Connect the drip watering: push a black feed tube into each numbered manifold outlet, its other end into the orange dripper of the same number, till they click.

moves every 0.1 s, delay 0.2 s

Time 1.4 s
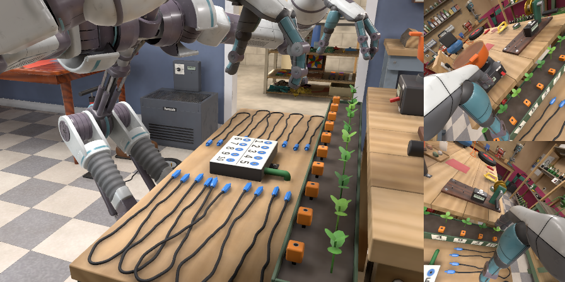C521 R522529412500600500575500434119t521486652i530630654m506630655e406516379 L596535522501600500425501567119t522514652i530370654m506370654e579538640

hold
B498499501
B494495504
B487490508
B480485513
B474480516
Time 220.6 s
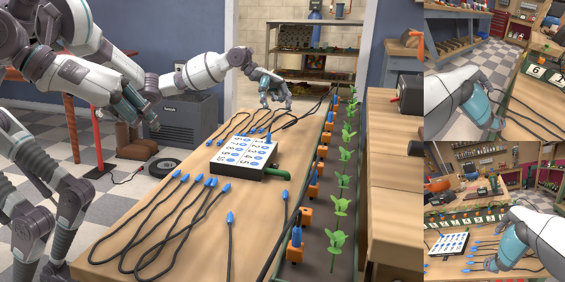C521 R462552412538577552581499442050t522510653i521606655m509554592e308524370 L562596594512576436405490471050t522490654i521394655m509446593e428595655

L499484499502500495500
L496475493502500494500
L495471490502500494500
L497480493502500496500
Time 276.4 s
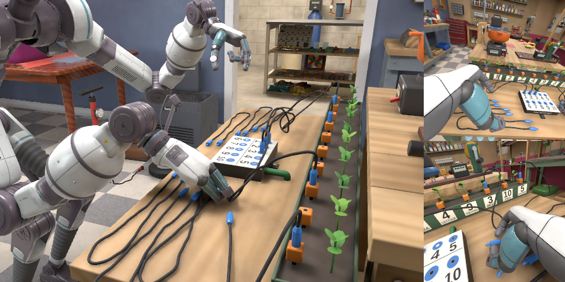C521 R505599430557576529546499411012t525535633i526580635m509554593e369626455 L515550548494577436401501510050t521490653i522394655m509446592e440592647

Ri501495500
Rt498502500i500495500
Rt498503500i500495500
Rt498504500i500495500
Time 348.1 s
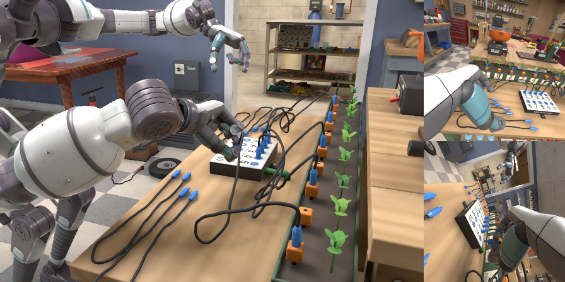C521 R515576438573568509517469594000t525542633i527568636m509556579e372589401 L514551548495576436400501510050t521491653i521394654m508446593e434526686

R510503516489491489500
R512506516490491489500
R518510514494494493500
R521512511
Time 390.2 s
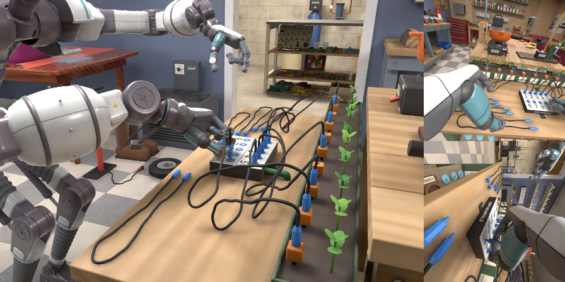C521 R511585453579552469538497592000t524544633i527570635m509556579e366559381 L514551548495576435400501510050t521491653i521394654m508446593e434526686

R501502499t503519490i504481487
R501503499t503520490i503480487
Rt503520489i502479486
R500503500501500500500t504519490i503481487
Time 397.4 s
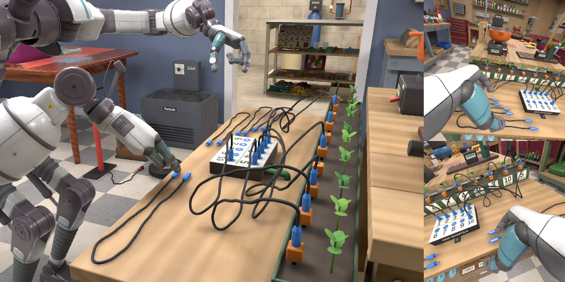C521 R470587450539574554561523424050t521510653i521606655m509554593e341602403 L514551548494576435400501510050t521491653i521394654m508446593e434526686

R500505499
R501509498
R501511497
R501510497
R500509498
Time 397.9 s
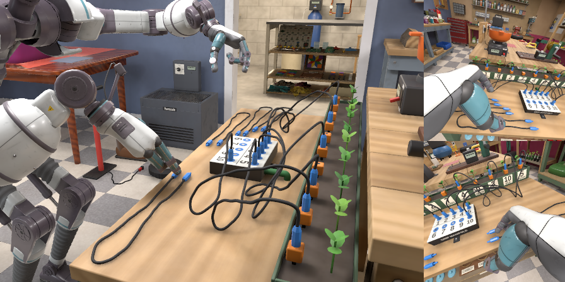C521 R470589450539575554561523424050t521510653i521606655m509554593e340602403 L514551548494576435400501510050t521491653i521394654m508446593e434526686

R501507499
R504504499e501498498
R507503498e505498498
R512503495
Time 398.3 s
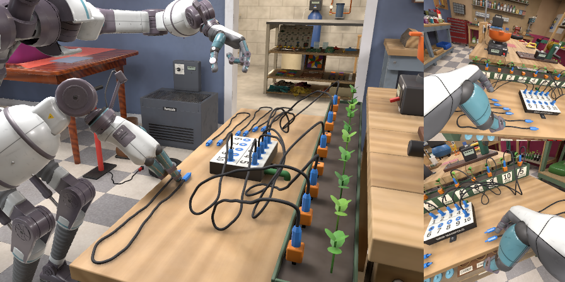C521 R471593448539575554561522424049t521510653i522605655m509554593e338603404 L514551548494576435400501510050t521491653i521394654m508446593e434526686

R516503493i499504500
R515502493
R511502495i499506499
R505499498i499507499
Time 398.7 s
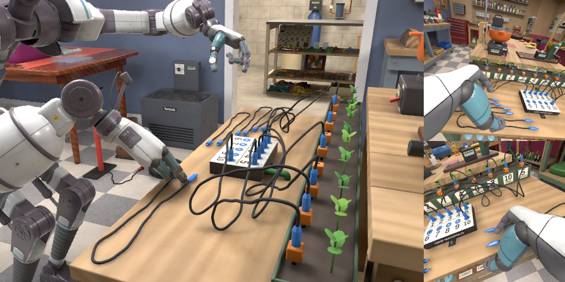C521 R475593447539575553561522424048t521510653i522602655m509554593e341602403 L514551548495576435400501510050t521491653i521394654m508446593e434526686

R500495501
R499489501i499505500
R499485501i500499500
R500488500i500497501
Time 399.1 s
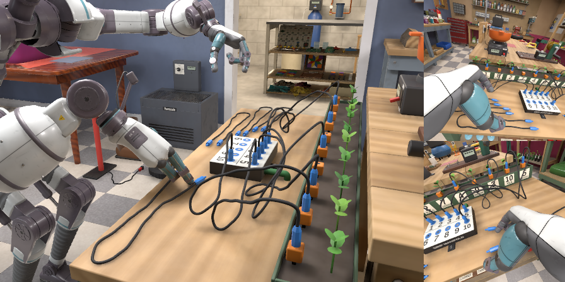C521 R477592446539575554561522424051t521510653i521608654m509554593e343602403 L514551548494576436400501510050t521491653i521394654m508446593e434526686

hold
hold
hold
hold
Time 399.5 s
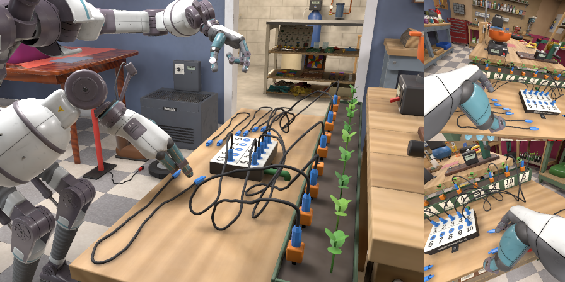C521 R477588446539575554561522424050t521510653i521607655m509554593e345601403 L514551548495576435400501510050t521491653i521394654m508446593e434526686

R498499497t500502499i500499499
R496499494500498500500t500506494i500495495
R496501494498493497500t501510486i501492490
R498503496496487495500t502511482i502491486
R499504497496485494500t502507487i503492486
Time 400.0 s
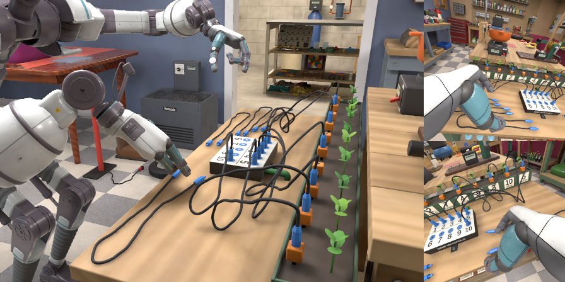C521 R476587444538575554563522426042t522515649i521602652m509554593e344600402 L514551548494576435400501510050t521491653i521394654m508446593e434526686

R500503498496484494500t501507494i502492491
R500504498496484494500t501506498i502491496
R501503498496484493500t500503499i500497499e487489490
R500504498496484493500t500504500i500497500
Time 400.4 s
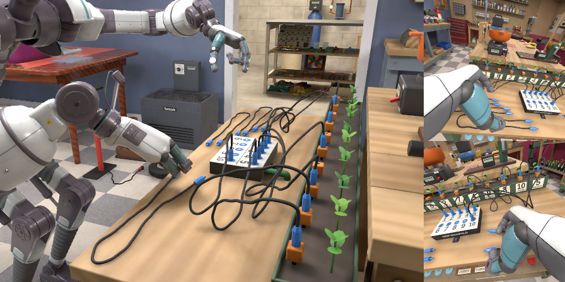C521 R476589443532576557580511441025t524526634i525590636m509554593e338597398 L514551548494576435400501510050t521491653i521394654m508446593e434526686

R500504498497485494500t500496502i500498500
R499509498498489496500t500501499i501492498m500500498
R499512498499493497500t500501499i500498500m499500500
R499509498
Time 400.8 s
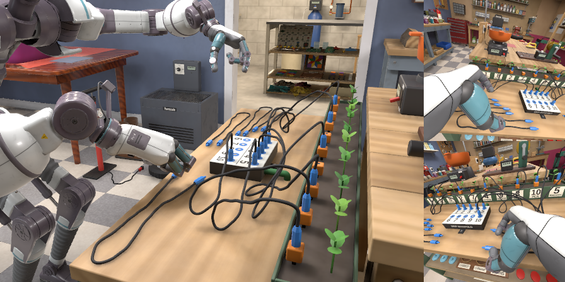C521 R475591443525576559592501460021t524528634i525585635m509554593e333593394 L514551548495576435400501510050t521491653i521394654m508446593e434526686

R500504499t501506499i501496499m500500499
Rt500501500i500501500m500500501
Rt500501500i500500499m500500501
R501500501i499503501m500500501
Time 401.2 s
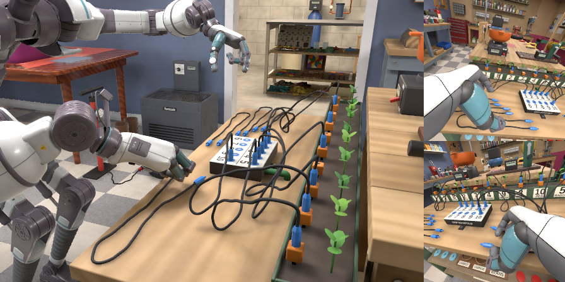C521 R475594442524576560593499464014t524532633i526581634m508554592e331593394 L514551548495576435400501510050t521491653i521394654m508446593e434526686

R504504508
R506508515499499500500
R505511514
R503511507
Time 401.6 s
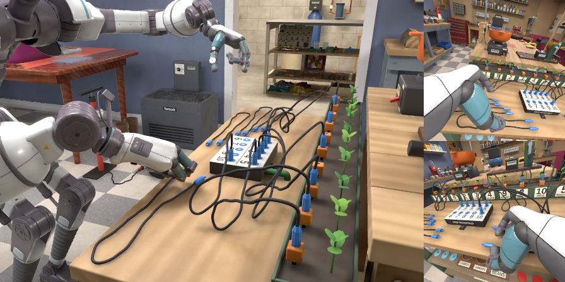C521 R476595444524576560593499464016t524532633i526583635m508554593e332594395 L514551548495576436400501510050t521491653i521394654m508446593e434526686

R501511502
R500509500
R500506500
Rt499501501
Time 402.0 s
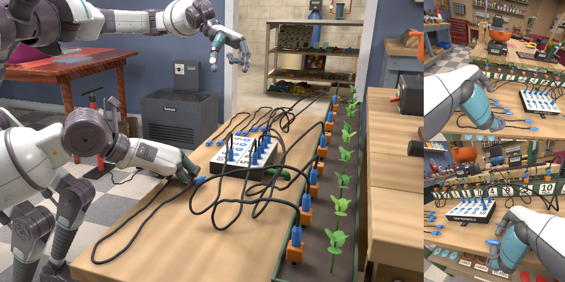C521 R477600447523577560594499465016t525532633i525584635m508554593e333596397 L514551548494576436400501510050t521491653i521394654m508446593e434526686

R500503500
hold
Ri500498500
Rt499504500i501495500
hold
Ri501495500
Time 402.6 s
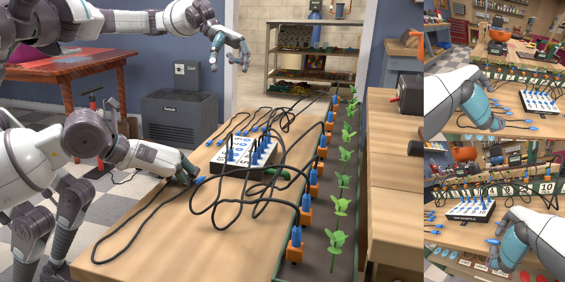C521 R477600447523577560594499465015t525533633i526583635m508554593e333597397 L514551548495576435400501510050t521491653i521394654m508446593e434526686

R501503500t498503500i500495500
Ri500495500
Rt498503500i500495500
Rt498503500i500495500
